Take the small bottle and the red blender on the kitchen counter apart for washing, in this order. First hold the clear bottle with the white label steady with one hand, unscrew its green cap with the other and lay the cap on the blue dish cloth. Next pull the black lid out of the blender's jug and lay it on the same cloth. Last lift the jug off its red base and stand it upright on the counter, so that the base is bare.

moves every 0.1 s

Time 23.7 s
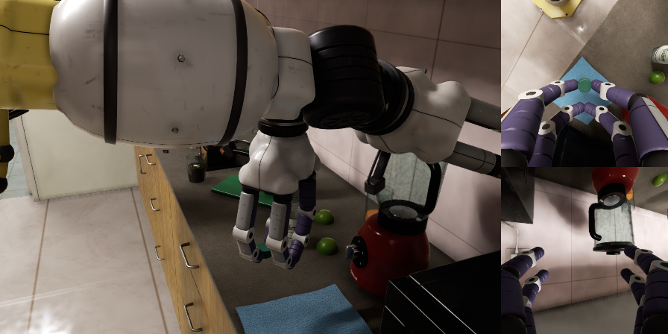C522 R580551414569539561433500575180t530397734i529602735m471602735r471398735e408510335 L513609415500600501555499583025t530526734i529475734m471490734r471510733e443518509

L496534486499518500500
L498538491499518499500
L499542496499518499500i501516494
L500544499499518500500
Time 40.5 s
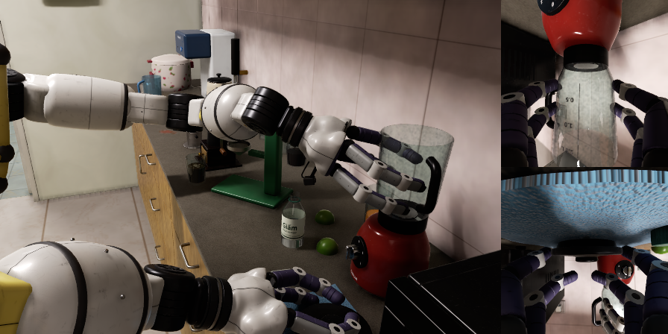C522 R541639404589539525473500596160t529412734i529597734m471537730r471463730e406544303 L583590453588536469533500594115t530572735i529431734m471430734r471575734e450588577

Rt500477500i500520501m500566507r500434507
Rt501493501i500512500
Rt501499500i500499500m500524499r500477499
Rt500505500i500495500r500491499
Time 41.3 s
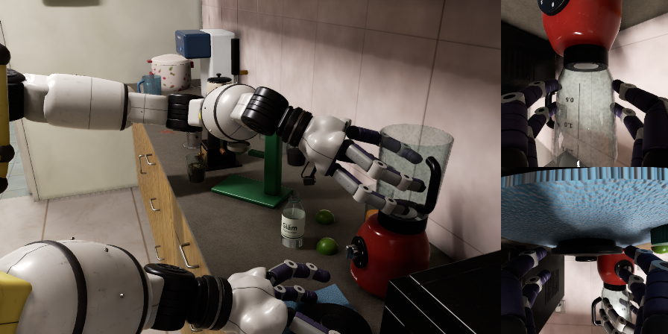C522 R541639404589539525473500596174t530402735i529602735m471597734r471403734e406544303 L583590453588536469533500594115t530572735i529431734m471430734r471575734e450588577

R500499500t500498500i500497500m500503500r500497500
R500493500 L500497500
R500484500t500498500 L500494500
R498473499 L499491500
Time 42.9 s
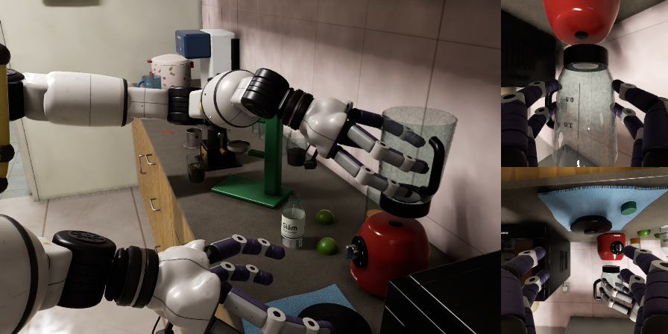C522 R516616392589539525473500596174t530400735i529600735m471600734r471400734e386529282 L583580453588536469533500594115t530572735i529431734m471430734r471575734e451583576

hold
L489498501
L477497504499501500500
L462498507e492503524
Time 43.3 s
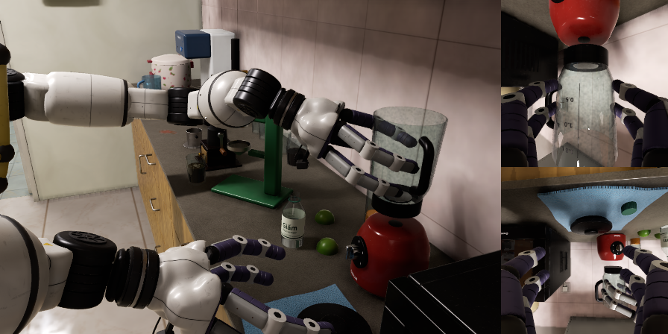C522 R516617392589539525472500596174t530400735i529600735m471600734r471400734e386529282 L576580454588536469533500594115t530572735i529431734m471430734r471575734e450584579

L453498510500502500500e490502528
L446498510500503500500e487503533
L445497512500504500500e486501533
L445499515500504501500e484501535
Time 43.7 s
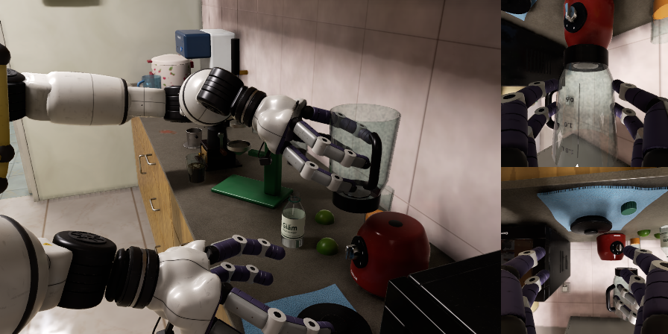C522 R516616392589539526472500596174t530400735i529600735m471600734r471400734e386529282 L554580458587535465537500593115t530572735i529431734m471430734r471575734e445585592

L447499517500506501500e481499538
L448498521500508501500e476498544
L449498525500509501500e472495547
L450498528500510501500e466495552
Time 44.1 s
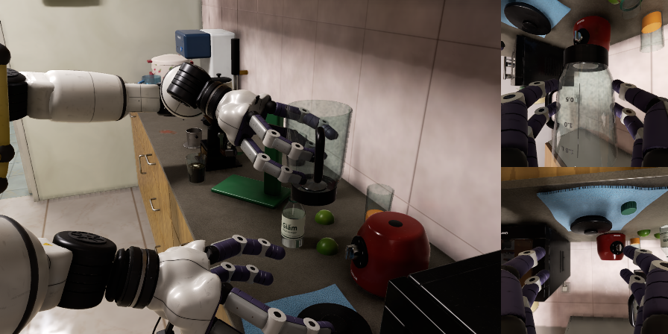C522 R516616392589539526472500596174t530400735i529600735m471600734r471400734e386529282 L532580467583535457546500589115t530572735i529431734m471430734r471575734e435585610

L452499529500511501500e461493554
L452498533500513501500e453489558
L454500534500514501500e447486558
L455504535500514501500e441485557
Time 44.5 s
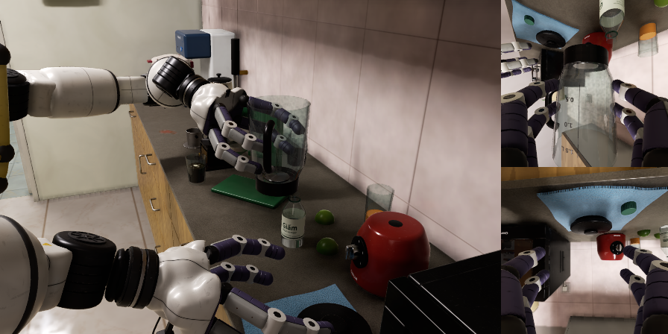C522 R516616392589539526472500596174t530400735i529600735m471600734r471400734e386529282 L512580480574536443561500579115t530572735i529431734m471430734r471575734e417582633

L456510534500514501500e438484552
L460521531500512501500e440486545
R500500500 L466532527499511500500
L474544520499508501500
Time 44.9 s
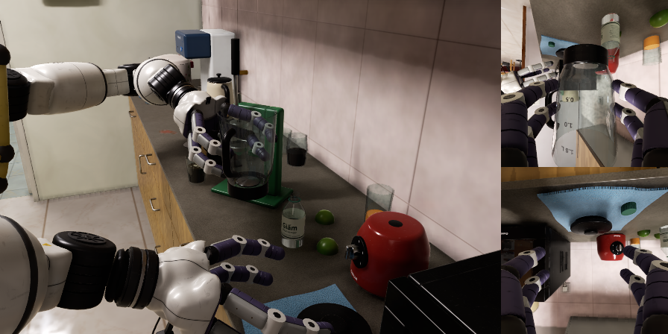C522 R516617392589539526472500596174t530400735i529600735m471600734r471400734e386529282 L496591491564535432573499568115t530572735i529431734m471430734r471575734e392577652

L484549514500505501500
L491554507
L496554503500501501500e493510501
L498551502
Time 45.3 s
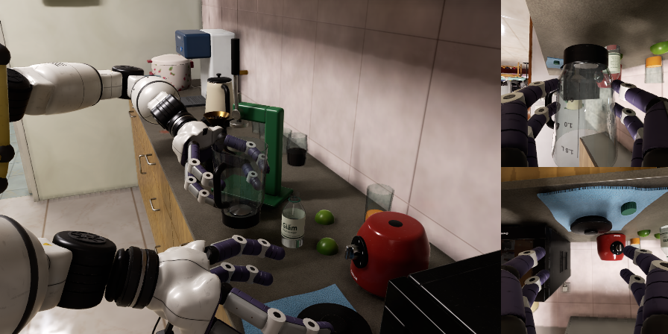C522 R516617392589539525472500596174t530400735i529600735m471600734r471400734e386529282 L493614494561535429576500565115t530572735i529431734m471430734r471575734e384581656

L499541501
L498530501
L499519500
L499512500501500501500
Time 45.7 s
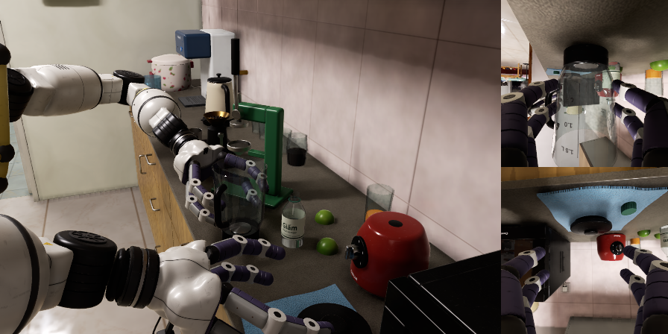C522 R516617392589539525473500596174t530400735i529600735m471600734r471400734e386529282 L493626494561535429576500565115t530572735i529431734m471430734r471575734e383586656

L499511500
L499506500
hold
hold
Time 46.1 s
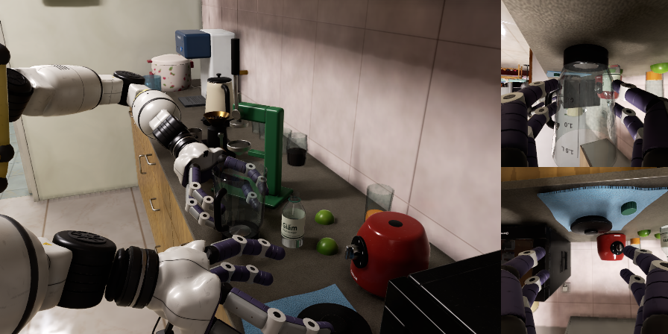C522 R516617392589539525473500596174t530400735i529600735m471600734r471400734e386529282 L493627494561536429576500565115t530572735i529431734m471430734r471575734e383587655

L500504500t500481499i500530497m500530497r500467498
Lt500494500i500510500m500510500r500489500
Lt500501500i500499500m500499500r500501500
Lt500503500i500497500m500497500r500503500
Lt500505500i500495500m500495500r500504500
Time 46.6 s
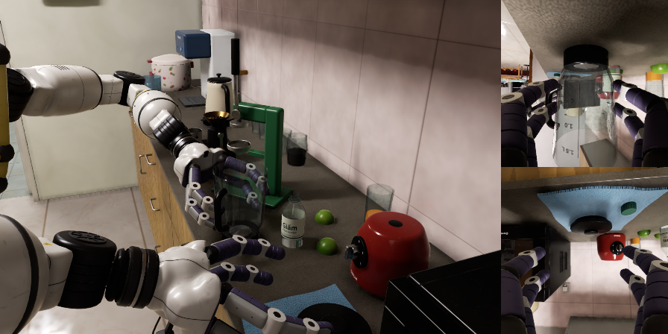C522 R516617392589539525473500596174t530400735i529600735m471600734r471400734e386529282 L493628494561536429576500565121t530575735i529428734m471427735r471578734e383587655

Lt500513500i500483500m500485500r500513500
Lt500511500i500485500
Lt500506500i500491500m500492500r500505500
Lr500498500
hold
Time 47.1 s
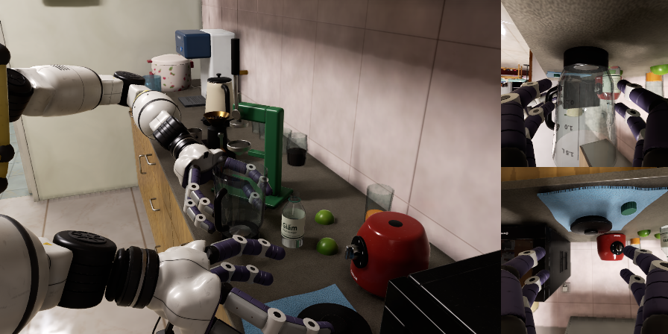C522 R516617392589539525473500596174t530400735i529600735m471600734r471400734e386529282 L493628494561536429576500565146t530586735i529414735m471414735r471587735e383587655

hold
hold
Lr500499500
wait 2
L494499507t500512500i500488500m500488500r500512500
L487497515
L480495523
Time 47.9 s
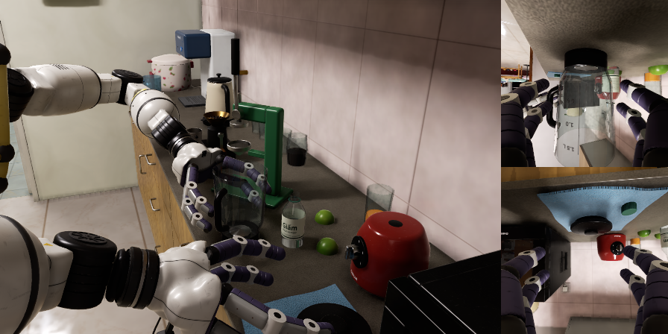C522 R516617392589539525472500596174t530400735i529600735m471600734r471400734e386529282 L490627497561536429576500565164t530595735i529405735m471405735r471595735e379585657

L477495527
L476495528
L476495528
L479496523
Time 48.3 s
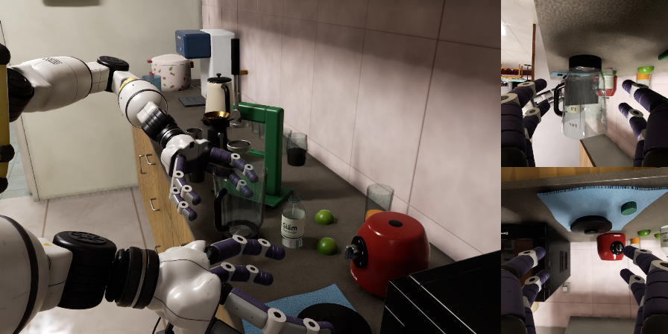C522 R516617392589539526472500596174t530400735i529600735m471600734r471400734e386529282 L480625508561535429575500566169t530597735i529402735m471403735r471597735e365573664

L485497517
L492500509
hold
L500501500
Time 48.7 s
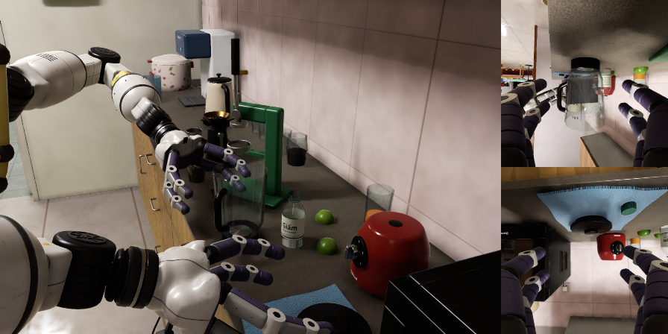C522 R516617392589539525473500596174t530400735i529600735m471600734r471400734e386529282 L476624513561535429576500565169t530597735i529402735m471403735r471598735e359567666

hold
hold
hold
hold
L500500501
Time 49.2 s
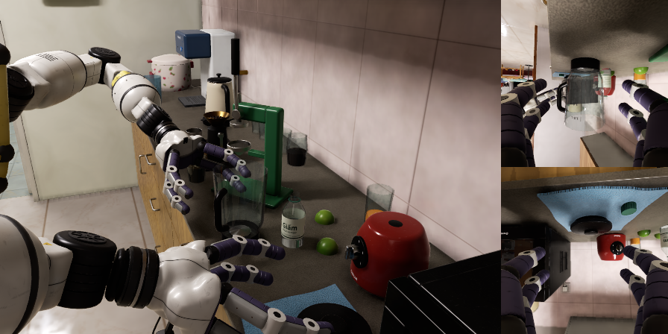C522 R516617392589539525473500596174t530400735i529600735m471600734r471400734e386529282 L476624513561536429576500565169t530597735i529402735m471403735r471598735e359567666

L500500501
hold
hold
hold
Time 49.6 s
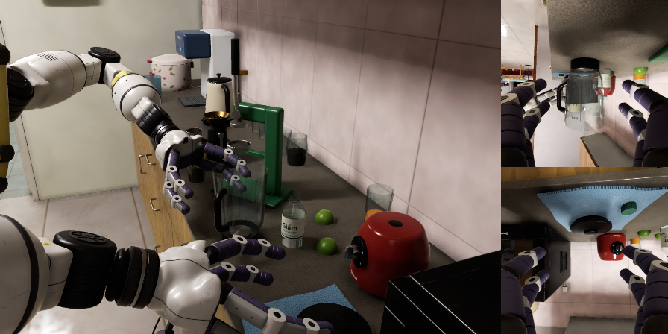C522 R516617392589539525473500596174t530400735i529600735m471600734r471400734e386529282 L476624513561536429576500565169t530597735i529402735m471403735r471598735e358567666

hold
hold
hold
hold
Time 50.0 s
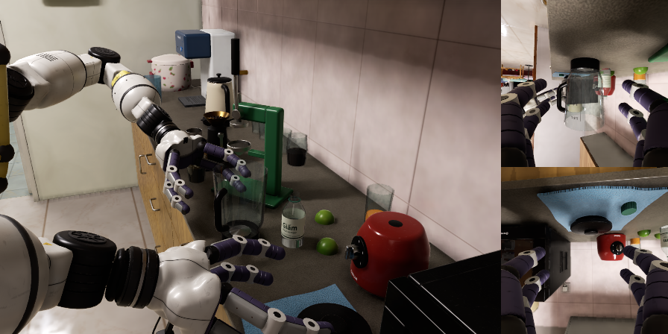C522 R516617392589539525473500596174t530400735i529600735m471600734r471400734e386529282 L476624513561536429576500565169t530597735i529402735m471403735r471598735e358567666

done
